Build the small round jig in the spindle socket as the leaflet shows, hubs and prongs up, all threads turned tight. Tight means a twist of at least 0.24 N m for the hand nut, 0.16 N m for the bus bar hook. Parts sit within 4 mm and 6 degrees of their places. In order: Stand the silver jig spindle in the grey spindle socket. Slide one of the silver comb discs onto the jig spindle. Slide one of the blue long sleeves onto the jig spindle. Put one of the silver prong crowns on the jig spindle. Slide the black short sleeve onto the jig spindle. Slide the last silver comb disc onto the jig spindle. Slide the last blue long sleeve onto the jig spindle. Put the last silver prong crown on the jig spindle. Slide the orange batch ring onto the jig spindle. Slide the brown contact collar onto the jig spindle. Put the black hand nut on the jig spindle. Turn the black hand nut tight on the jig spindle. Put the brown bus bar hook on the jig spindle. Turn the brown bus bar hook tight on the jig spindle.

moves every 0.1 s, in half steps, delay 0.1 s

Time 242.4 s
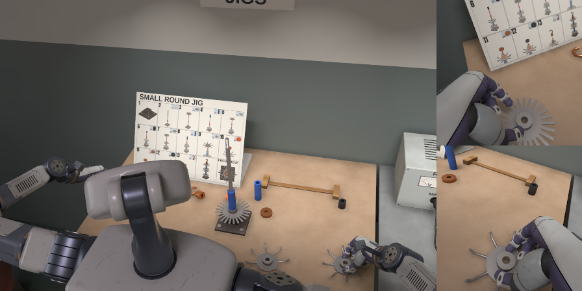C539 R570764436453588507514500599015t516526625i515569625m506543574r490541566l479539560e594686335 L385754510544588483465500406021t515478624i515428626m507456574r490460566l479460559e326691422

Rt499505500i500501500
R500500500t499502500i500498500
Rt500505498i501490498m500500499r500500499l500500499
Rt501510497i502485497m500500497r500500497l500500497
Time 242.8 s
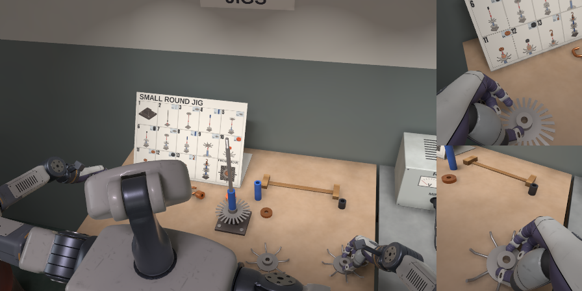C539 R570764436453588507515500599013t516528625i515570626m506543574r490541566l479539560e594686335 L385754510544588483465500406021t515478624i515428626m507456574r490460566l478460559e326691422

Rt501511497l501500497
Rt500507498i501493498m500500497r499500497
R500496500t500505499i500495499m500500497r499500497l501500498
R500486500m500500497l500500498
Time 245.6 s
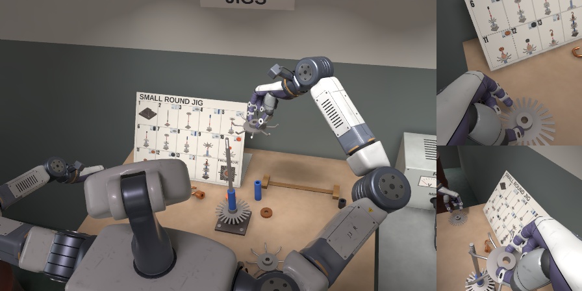C539 R511672487459588477451500587013t516529624i515568625m506545563r490543556l478542551e575674416 L385754510544588483465500406021t515478624i515428626m507456574r490460566l479460559e326691422

hold
R498500501
R486500496
R468500492500502500500
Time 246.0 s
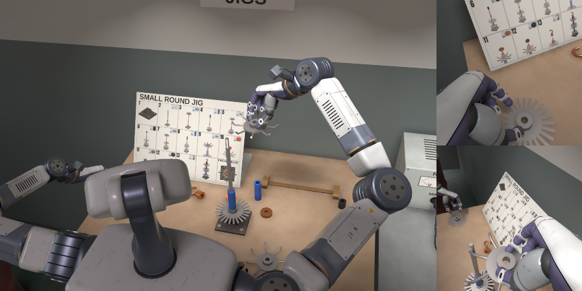C539 R510672487459588478452500587013t516529624i515568625m506545563r490543556l478542551e575674416 L385754510544588483465500406021t515478624i515428626m507456574r490460566l479460559e326691422

R445500487500504500500
R424502482502506499500
R423504480502506499500e490490507
R434508483503504501500e490490507
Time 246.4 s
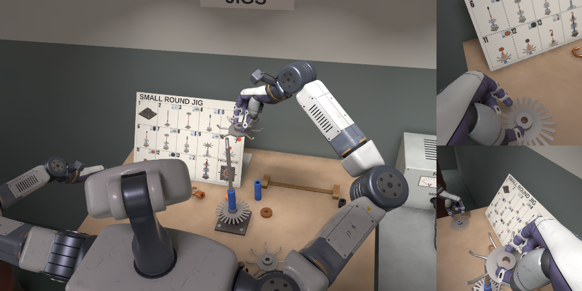C539 R496673484458589480455499589013t516529624i515568625m506545563r490543556l478542551e573673417 L385754510544588483465500406021t515478624i515428626m507456574r490460566l479460559e326691422

R462516489
R485524494
R500528500
R503530501
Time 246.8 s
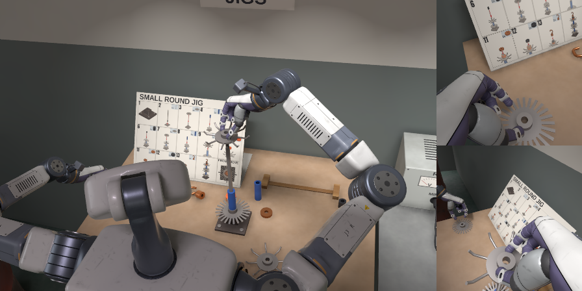C539 R491677482458589481455498590013t516529624i515568625m506545563r490543556l478542551e573674417 L385754510544588483465500406021t515478624i515428626m507456574r490460566l479460559e326691422

R500546500
R500568500
R502586499
R503596501e518546483
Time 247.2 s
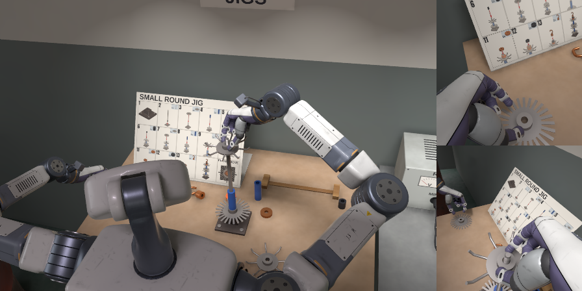C539 R491691482458588481455498590013t516529624i515568625m506545563r490543556l478542551e576682416 L385754510544588483465500406021t515478624i515428626m507456574r490460566l479460559e326691422

R500600500
R500598500
R500600500
R500596500
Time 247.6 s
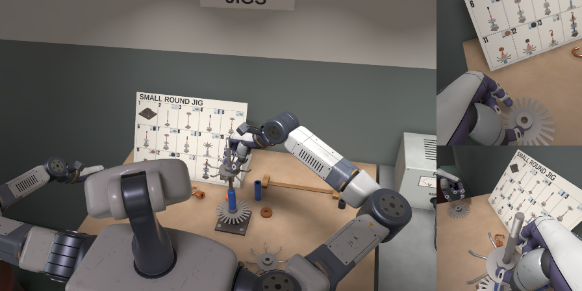C539 R491712482458588481455498589013t516528624i515568625m506545563r490543556l478542551e578693413 L385754510544588483465500406021t515478624i515428626m507456574r490460566l479460559e326691422

R502582499e505536488
R502562499e504522491
R500542500
R499528498
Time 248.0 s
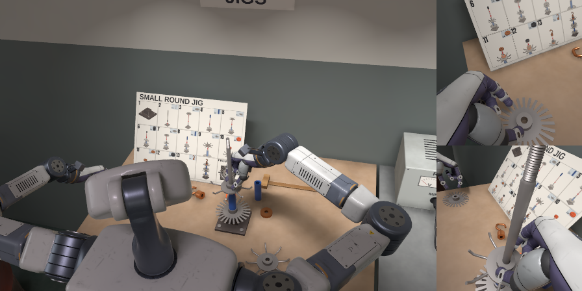C539 R491726482457588481455498589013t516528624i515568625m506545563r490543556l478542551e579699411 L385754510544588483465500406021t515478624i515428626m507456574r490460566l479460559e326691422

R500514500
R500504500
hold
hold
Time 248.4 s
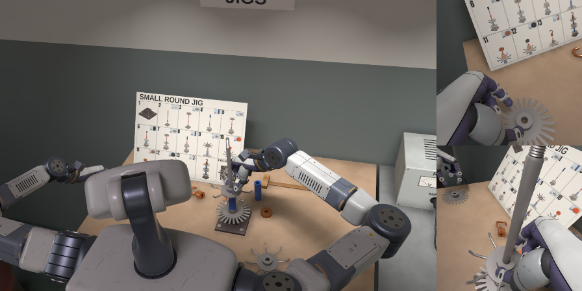C539 R491728482458588481455498590013t516528624i515568625m506545563r490543556l478542551e579700410 L385754510544588483465500406021t515478624i515428626m507456574r490460566l479460559e326691422

Rt502511497i501488497
Rt501505499i501494499
Rt500499500i500501500
R500496500t499497500i500503500
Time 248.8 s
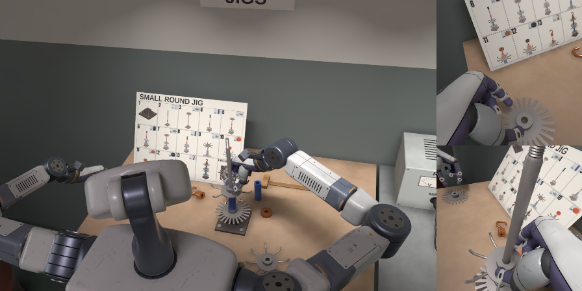C539 R491728482458588481455498590014t517527624i515568625m506545563r490543556l478542551e579700410 L385754510544588483465500406021t515478624i515428626m507456574r490460566l479460559e326691422

R500482500t500496500i500504500
R508468502
R543464516500504500500t499497500i500501500m500499503r500499502l500499502
R581472527500510500500t499498500m500499506r500499503l501498503
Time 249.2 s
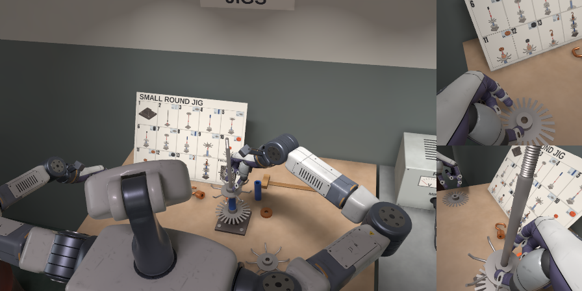C539 R494723484457589481456498590020t516524624i515572625m507545564r490542556l478542551e579697410 L385754510544588483465500406021t515478624i515428626m507456574r490460566l479460559e326691422

R609502521498530501500r500498507l501498506
R623532509498552501500m500500506l500500504
R627548500500564500500m500500505l500500503e551498409
R623550497500564500500m500500502r500500502l500500502
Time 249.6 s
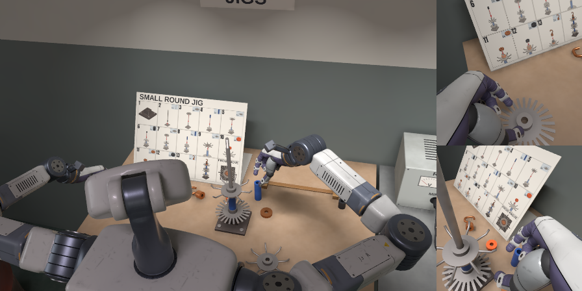C539 R519727487453588495487499599020t516522624i515572625m507544572r490540563l478540557e588697396 L385754510544588483465500406021t515478624i515428626m507456574r490460566l479460559e326691422

R622550498499564498500t499499500m500500502r500500502
R623552500499564498500r500500502
R621550501500564500500r500500502l501500501
R620550499500562500500m500500501
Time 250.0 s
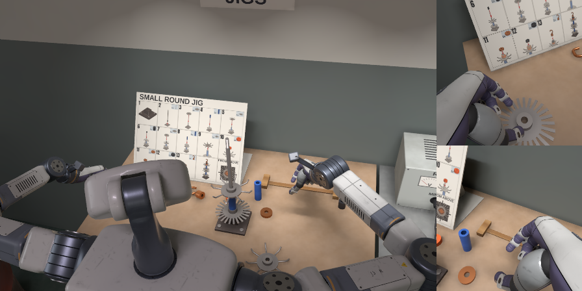C539 R545738487456588516533499594021t515522624i515572625m507544573r490540565l478540558e594699381 L385754510544588483465500406021t515478624i515428626m507456574r490460566l479460559e326691422

R620548499500562500500
R618548500498564501500l500499501e504508478
R615548502498562501500e501510488
R603544501499556498500e498514496
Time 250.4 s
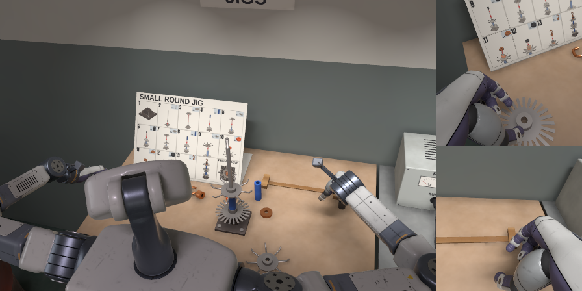C539 R570748488467588533571500570021t515522624i515572625m507544574r490540566l479539559e595701375 L385754510544588483465500406021t515478624i515428626m507456574r490460566l478460559e326691422

R580534500499544498500e497512504
R550522500500528500500e498504505
R523510501500514500500e498502505
R507502501e499500503
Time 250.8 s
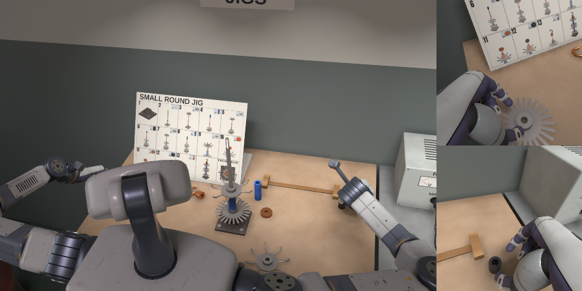C539 R583753488475588540585500552021t515522624i515572625m507544574r490540566l479539560e594702375 L385754510544588483465500406021t515478624i515428626m507456574r490460566l479460559e326691422

Re499502503
hold
hold
R493512508t500503500i500497500
R489524517t501508499i501492499m500500499r500500498l500501498
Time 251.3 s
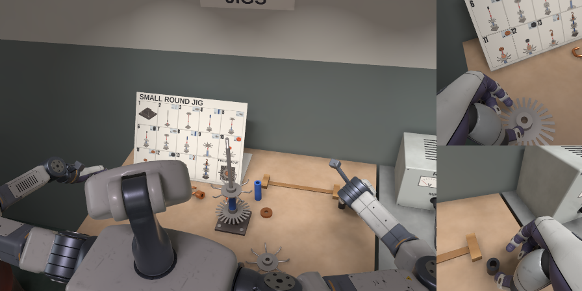C539 R583753488476588540585500552021t515522624i515572625m507544574r490540566l479539560e594703376 L385754510544588483465500406021t515478624i515428626m507456574r490460566l479460559e326691422

R488536520t500503500i500497500m499500500r499500500l500501500
R489540517t500499500i500501500r500500501
R492538511m500500501l500500501
R497528506
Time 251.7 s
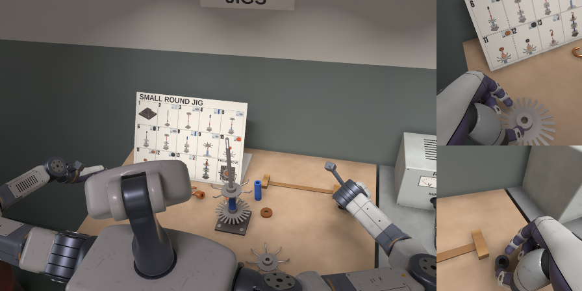C539 R580761492476588540585500552016t515525624i516569625m506544574r490540566l478540559e592707380 L385754510544588483465500406021t515478624i515428626m507456574r490460566l479460559e326691422

R500516500
hold
hold
hold
